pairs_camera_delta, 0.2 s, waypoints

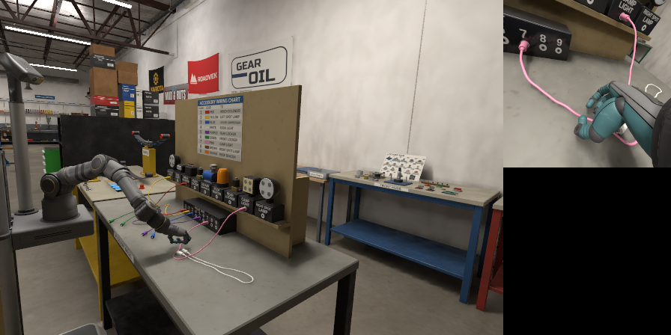R -298 320 1107, -3 84 54, 100 4 -1, 9, tips 14 24 91, 15 55 91, 5 37 62. Base. Camera 1383, 4 -99 -15

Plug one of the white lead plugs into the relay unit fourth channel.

position x=-1 y=+14 z=+4 grip=-1 thumb thumb_x=+0 thumb_y=+0 thumb_z=+0 index index_x=+0 index_y=-1 index_z=+0 middle middle_x=+0 middle_y=+0 middle_z=+0 | base forward=+0 left=+0 turn_left=+0.0
